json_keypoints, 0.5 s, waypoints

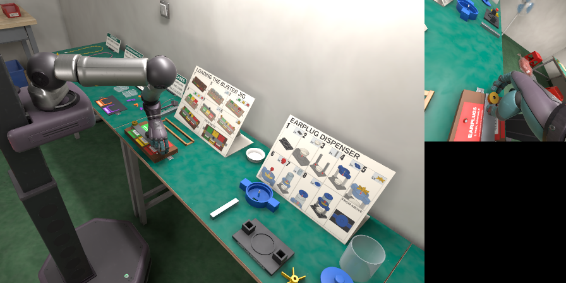R 397 -86 853, 0 1 -100, -33 -94 -1, 35, tips 15 22 124, 24 71 125, 6 72 125, -10 41 65, -22 39 59. Base. Camera -114 -956 1683, 54 57 -62, 76 -65 5
{"arm": {"points": [396.9, -86.7, 972.7, 406.6, -60.2, 852.9, 388.3, -112.0, 852.6], "thumb": [15.0, 21.8, 124.4], "index": [24.1, 71.4, 125.2], "middle": [6.2, 72.0, 124.9], "ring": [-9.8, 40.9, 64.7], "little": [-21.5, 39.1, 58.9]}, "base": [0.0, 0.0, 0.000]}

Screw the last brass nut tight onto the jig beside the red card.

{"arm": {"points": [398.2, -84.9, 974.1, 376.4, -67.4, 854.2, 419.1, -102.6, 854.0], "thumb": [15.3, 22.0, 124.4], "index": [24.1, 71.5, 125.2], "middle": [6.1, 72.1, 124.8], "ring": [-9.8, 39.9, 65.7], "little": [-21.4, 39.3, 58.9]}, "base": [0.2, 0.1, 0.000]}
